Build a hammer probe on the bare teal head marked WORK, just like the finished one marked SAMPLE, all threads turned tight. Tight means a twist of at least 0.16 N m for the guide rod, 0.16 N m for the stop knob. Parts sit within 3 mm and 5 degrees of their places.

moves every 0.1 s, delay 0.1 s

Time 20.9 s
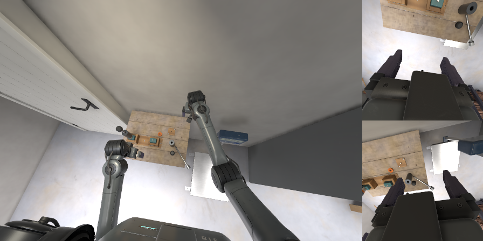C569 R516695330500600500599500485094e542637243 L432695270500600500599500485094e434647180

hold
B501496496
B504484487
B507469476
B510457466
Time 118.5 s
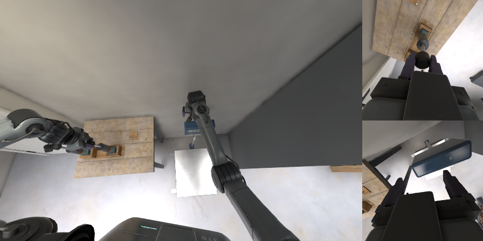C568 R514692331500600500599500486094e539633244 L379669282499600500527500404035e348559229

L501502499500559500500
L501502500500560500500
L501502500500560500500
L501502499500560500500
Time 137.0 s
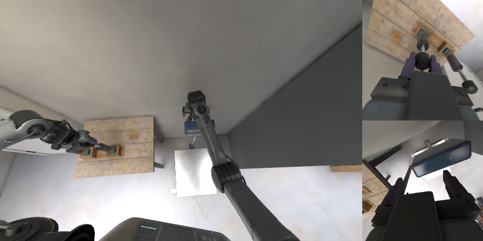C568 R514692331500600500599500486094e539633244 L379671281500600500407500463035e348559229

L500500500500558501500
L499500500500559500500
L499500500500559500500
L500500500500558501500
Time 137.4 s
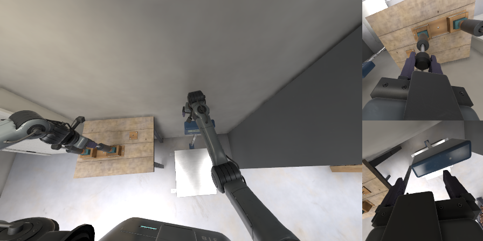C568 R514692331500600500599500486094e539633244 L379671281500600500413500550035e348559229

L500500500500559501500
L499500500500559500500
L499500500500559500500
L500500500500555501510
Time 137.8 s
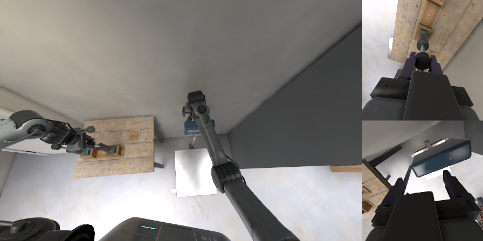C568 R514692331500600500599500486094e539633244 L379671281500600500485500599035e348558230

L500500500500534501509
L500500500500512500500
hold
L500500500500495500500
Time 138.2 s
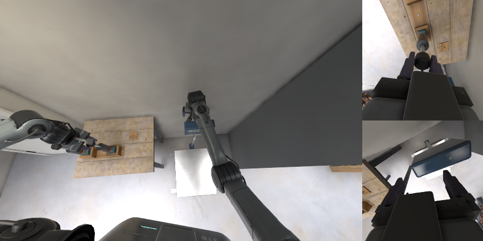C568 R514692331500600500599500486094e539633244 L379671281500600500537500593044e348558230

L500500500500474500500
L500500500500452500500
L500500500500443500500
L500500500500442500500e499503497
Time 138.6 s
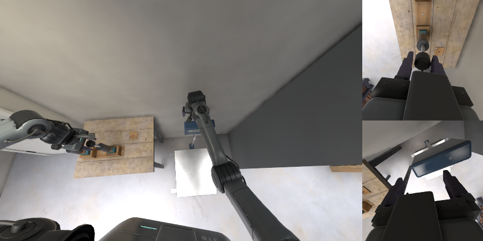C568 R514692331500600500599500486094e539633244 L379671281500600500500500600044e348558230

L500500500500442500500
L500500500500441500500
L500500500500441501500
L500500500500441501500
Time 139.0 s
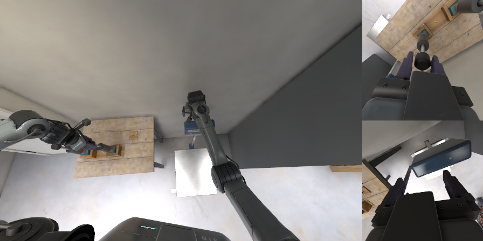C568 R514692331500600500599500486094e539633244 L379671281500600500422500562044e348559229

L500500500501441500500
L500500500501441500500
L500500500500441500500
L500500500500442500500
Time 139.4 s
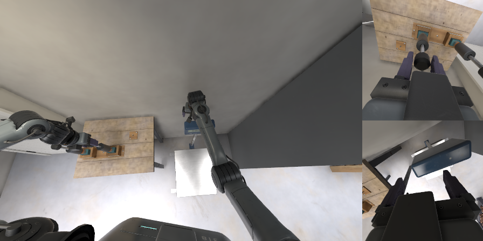C568 R514692331500600500599500486094e539633244 L379671281500600501403500477044e348559229

L500500500500442500500
L500500500500441500500
L500500500500441500500
L500500500500442500500
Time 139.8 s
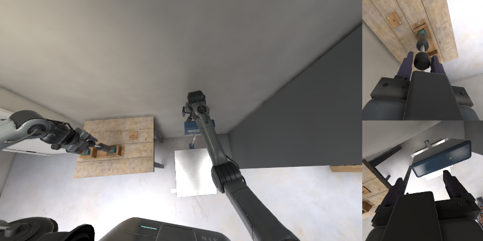C568 R514692331500600500599500486094e539633244 L379671281500600500457500410044e348560229

L500500500500442500500
L500500500500441500500
L500500500500441500500
L500500500500442500500
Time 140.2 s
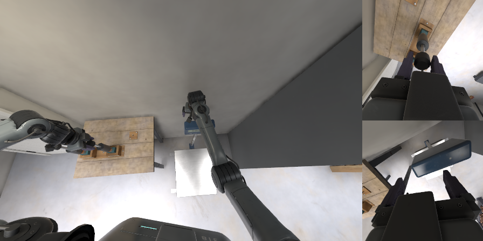C568 R514692331500600500599500486094e539633244 L379671281500600500544500410044e348560229

L500500500500441500500
L500500500500445500500
L500500500500466500500
hold
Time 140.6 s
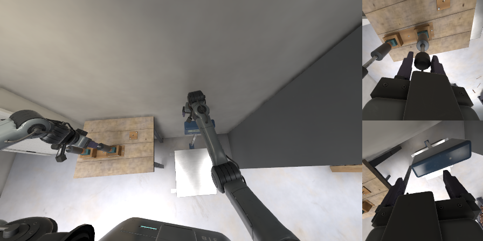C568 R514692331500600500599500486094e539633244 L379671281500600500597500476044e348560229

hold
hold
L500500500500501500485
hold
hold
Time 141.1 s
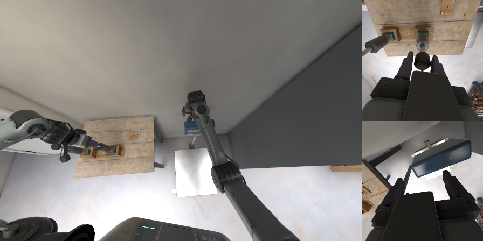C568 R514692331500600500599500486094e539633244 L379671281500600500599500485044e348560229

L500500500500503500500
L500500500500523500500
L500500500500546500500
L500500500500556500500
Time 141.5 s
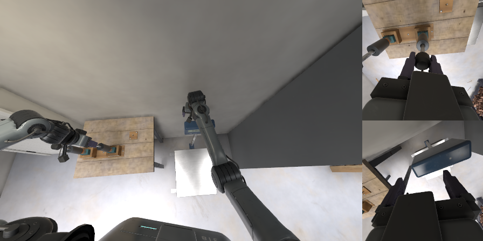C568 R514692331500600500599500486094e539633244 L379671281500600500596500470035e348560229

L500500500500557500492
L500500500500557500500
L500500500500557500500
L500500500500557500500
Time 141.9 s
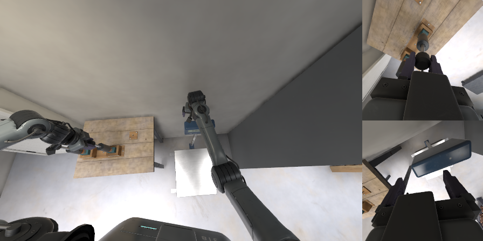C568 R514692331500600500599500486094e539633244 L379671281500600500540500408035e348560229

L500500500500557500500
L500500500500557500500
L500500500500558500500
L500500500500558500500e499503497
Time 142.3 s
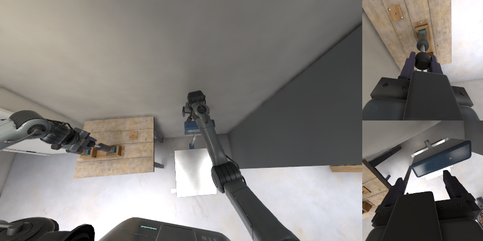C568 R514692331500600500599500486094e539633244 L379671281500600500455500411035e348559229

L500500500500557500500
L500500500500557500500
L500500499500557500500
L500500500500558501500
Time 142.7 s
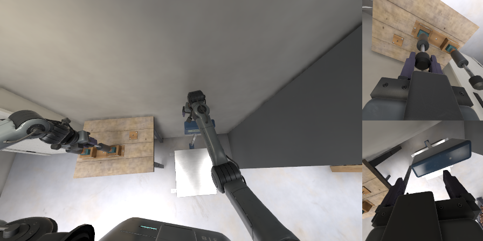C569 R518693331500600500599500485094e542635244 L383673282500600500402500478035e351561230

L500500500500557501500
L499500500499557500500
L499500500500558500500
L500500500500558501500
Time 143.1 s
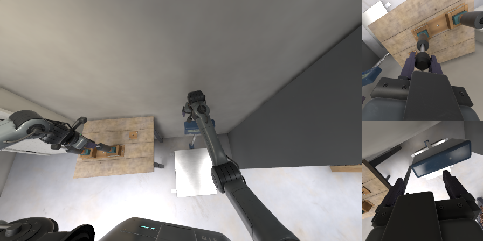C568 R518693331500600500599500485094e542635244 L383673282500600500420500561035e351561230

L500500500500555501500
L500500500500537500500
L500500500500519500500
hold
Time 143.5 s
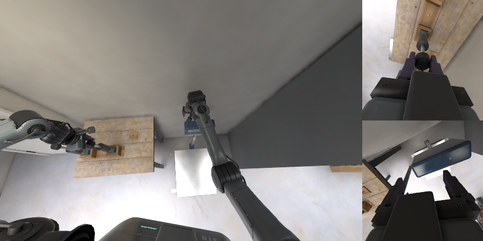C568 R518693331500600500599500485094e543635244 L383673282500600500481500598035e351561230

hold
hold
L500500500500502500515
hold
L500500500500501500500
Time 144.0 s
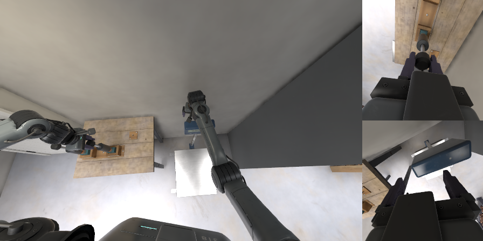C568 R518693331500600500599500485094e542635244 L383673282500600500487500599035e351561231

hold
hold
hold
L500492500500500500520
L500477500
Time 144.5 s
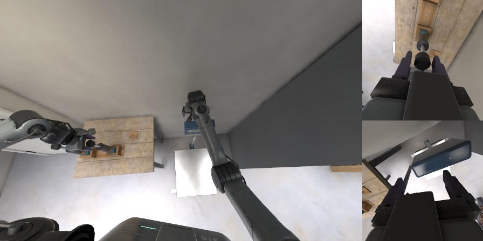C568 R518693331500600500599500485094e542635244 L383673282500600500488500599050e351561231

L499463500
L499455499
L500458500
L500469500
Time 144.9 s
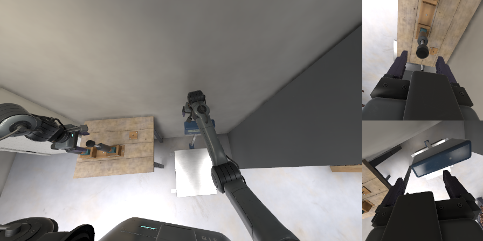C568 R518693331500600500599500485094e542635244 L382658282500600500488500599070e352551227

L500482500
hold
L500499500
hold
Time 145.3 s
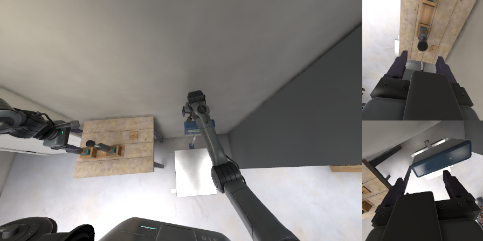C568 R518693331500600500599500485094e542635244 L382649282500600500488500599070e353546224

L500500500
hold
hold
hold
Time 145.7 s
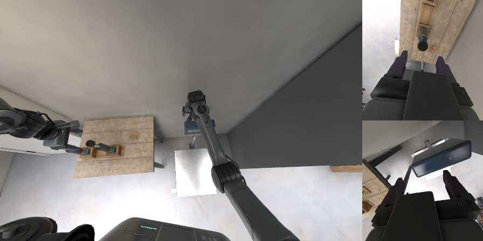C568 R518693331500600500599500485094e542635244 L382649282500600500488500599070e353546224

hold
hold
hold
hold
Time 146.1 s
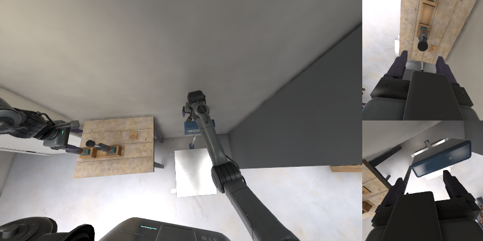C568 R518693331500600500599500485094e543635244 L382649282500600500488500599070e353546224

done
